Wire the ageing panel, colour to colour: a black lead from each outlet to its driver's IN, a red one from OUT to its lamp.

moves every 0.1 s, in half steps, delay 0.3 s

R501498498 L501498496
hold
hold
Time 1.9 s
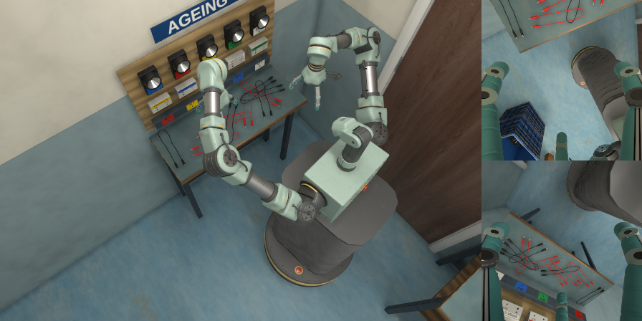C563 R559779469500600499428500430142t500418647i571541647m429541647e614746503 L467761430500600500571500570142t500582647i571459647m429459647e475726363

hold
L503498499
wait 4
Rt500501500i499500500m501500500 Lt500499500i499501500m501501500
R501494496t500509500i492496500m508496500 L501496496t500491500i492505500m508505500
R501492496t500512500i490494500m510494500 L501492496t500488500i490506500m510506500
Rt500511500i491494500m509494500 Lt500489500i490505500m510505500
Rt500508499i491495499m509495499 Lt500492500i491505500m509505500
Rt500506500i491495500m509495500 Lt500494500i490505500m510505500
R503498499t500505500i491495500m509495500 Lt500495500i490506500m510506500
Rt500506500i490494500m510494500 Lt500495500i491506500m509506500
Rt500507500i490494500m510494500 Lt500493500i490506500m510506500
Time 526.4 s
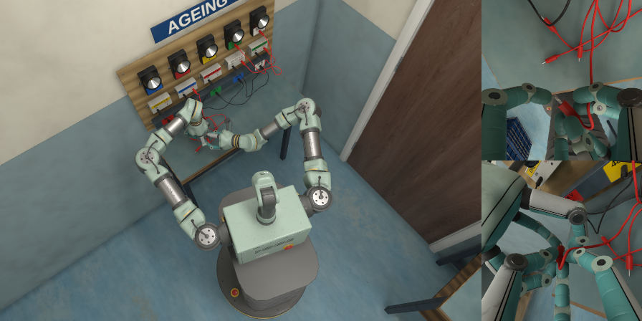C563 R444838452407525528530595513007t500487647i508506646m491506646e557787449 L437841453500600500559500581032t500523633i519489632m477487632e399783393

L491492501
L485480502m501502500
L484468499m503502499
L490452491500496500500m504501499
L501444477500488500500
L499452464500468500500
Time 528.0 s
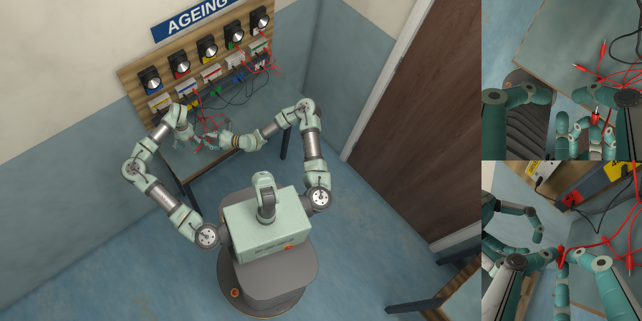C563 R443838452407525528530595513007t500487647i508506646m491506646e557787449 L421836443500600500462500592029t500522633i520489632m480489633e386784380

R481486509500514506500 L450538474500388500500
R454472521500530515500 L455540471500388500500
R428460534499546525500 L456540472500388500500
R403446549498562533500 L456540472500390500500
R387438559497574537500i492493495m509494495e339568471 L458540474500394500500
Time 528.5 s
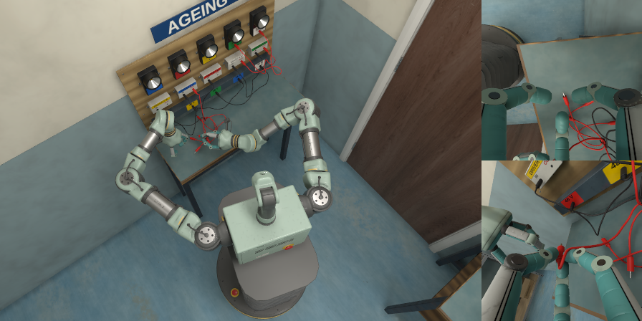C563 R442837453408523532528595512007t500487647i508506646m491506646e553788449 L408843439500600500406500533029t500522633i520489632m480489633e380794374

R385440565497572535500t500509496i491493494m510493494e334566454 L467532477500412500500
R391446566499564531500t500510495i490492493m511493493e342554442 L476522482500436500500
R413464565499544523500 L489512488499464502500
R435472561500528515500 L497500495499484502500
R460484548500514508500
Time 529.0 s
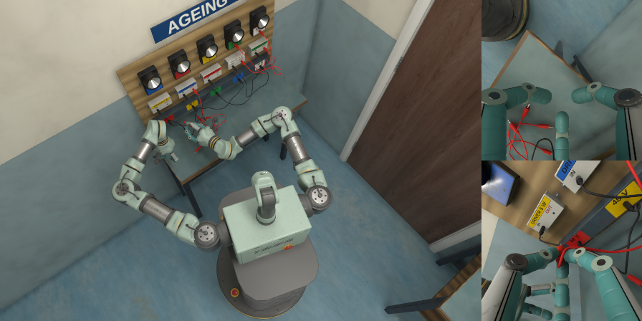C563 R420825466429505570509600502007t500486647i508506646m491506646e522800443 L398852434500600500409500460029t500522633i520489632m480489633e375803367

R477492535
R488494519
hold
L503496499
hold
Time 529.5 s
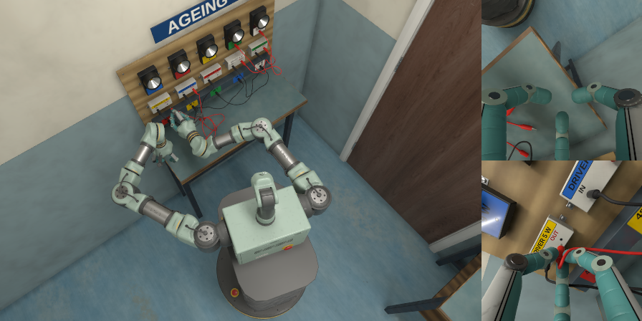C563 R408821477442500581500600500006t500487647i508506646m492506646e510802436 L397853433499600500414499450029t500522633i520489632m480489633e375803367

hold
hold
hold
hold
R505496497
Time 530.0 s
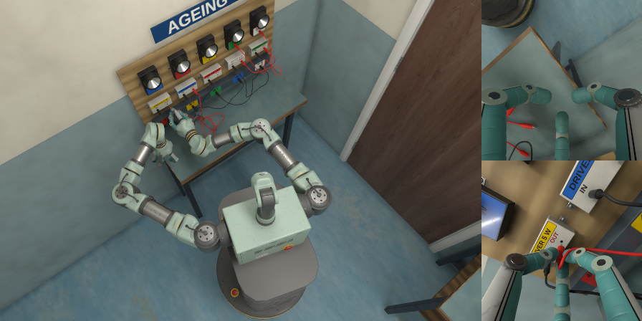C563 R408821478441500581500600500006t500487647i508506646m492506646e510802436 L397853433500600500414499450029t500522633i520489632m480489633e375803367

hold
hold
hold
hold
hold
